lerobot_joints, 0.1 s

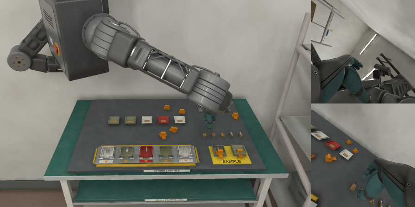R joints 62 54 -102 87 105 -24 -47, 498 -228 91, 0 1 -100, 48 88 0, 24, tips 15 20 124, 15 74 126, 6 43 74, -10 40 66. L joints -54 13 -7 138 155 -81 13, 147 147 518, -40 -20 90, -79 57 -22, 96, tips 15 12 123, 21 -106 124, 4 -106 125, -13 -107 122. Torso joints 566. Base. Camera -233 -989 873, 42 73 -54, 87 -50 0
{"right_j1.pos": 62.1, "right_j2.pos": 53.8, "right_j3.pos": -102.1, "right_j4.pos": 87.3, "right_j5.pos": 105.1, "right_j6.pos": -23.6, "right_j7.pos": -47.0, "right_grip.pos": 25, "right_thumb_x.pos": 14.8, "right_thumb_y.pos": 19.6, "right_thumb_z.pos": 124.1, "right_index_x.pos": 15.2, "right_index_y.pos": 73.8, "right_index_z.pos": 125.6, "right_middle_x.pos": 6.4, "right_middle_y.pos": 43.2, "right_middle_z.pos": 74.3, "right_ring_x.pos": -9.9, "right_ring_y.pos": 40.4, "right_ring_z.pos": 65.7, "left_j1.pos": -54.5, "left_j2.pos": 12.6, "left_j3.pos": -6.7, "left_j4.pos": 138.1, "left_j5.pos": 154.5, "left_j6.pos": -80.6, "left_j7.pos": 12.6, "left_grip.pos": 100, "left_thumb_x.pos": 15.1, "left_thumb_y.pos": 12.0, "left_thumb_z.pos": 123.1, "left_index_x.pos": 21.1, "left_index_y.pos": -105.7, "left_index_z.pos": 124.2, "left_middle_x.pos": 4.0, "left_middle_y.pos": -106.2, "left_middle_z.pos": 125.3, "left_ring_x.pos": -12.5, "left_ring_y.pos": -106.9, "left_ring_z.pos": 121.5, "t1.pos": 566.2, "forward.pos": 0.0, "left.pos": 0.0, "turn_left.pos": 0.0}

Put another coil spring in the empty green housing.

{"right_j1.pos": 61.0, "right_j2.pos": 52.1, "right_j3.pos": -100.0, "right_j4.pos": 83.8, "right_j5.pos": 107.4, "right_j6.pos": -25.1, "right_j7.pos": -50.2, "right_grip.pos": 25, "right_thumb_x.pos": 14.9, "right_thumb_y.pos": 19.5, "right_thumb_z.pos": 124.1, "right_index_x.pos": 15.1, "right_index_y.pos": 73.8, "right_index_z.pos": 125.6, "right_middle_x.pos": 6.4, "right_middle_y.pos": 43.2, "right_middle_z.pos": 74.5, "right_ring_x.pos": -9.8, "right_ring_y.pos": 40.4, "right_ring_z.pos": 65.2, "left_j1.pos": -54.5, "left_j2.pos": 12.6, "left_j3.pos": -6.7, "left_j4.pos": 138.1, "left_j5.pos": 154.5, "left_j6.pos": -80.6, "left_j7.pos": 12.6, "left_grip.pos": 100, "left_thumb_x.pos": 15.0, "left_thumb_y.pos": 11.9, "left_thumb_z.pos": 123.1, "left_index_x.pos": 21.1, "left_index_y.pos": -105.6, "left_index_z.pos": 124.2, "left_middle_x.pos": 4.0, "left_middle_y.pos": -106.2, "left_middle_z.pos": 125.3, "left_ring_x.pos": -12.6, "left_ring_y.pos": -106.9, "left_ring_z.pos": 121.5, "t1.pos": 566.3, "forward.pos": -0.1, "left.pos": 0.1, "turn_left.pos": 0.0}
